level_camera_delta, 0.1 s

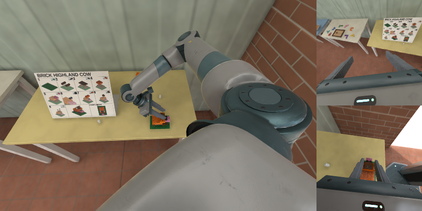R 30 672 408, 66 75 2, 2 1 -100, 40. L -569 185 -45, -44 73 52, 86 18 47, 128. Base. Head -43 55. Camera 779, 0 82 57, 100 0 0

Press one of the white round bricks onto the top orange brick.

R498472522500487500497 L501500499500500500500 B500500500 E501500
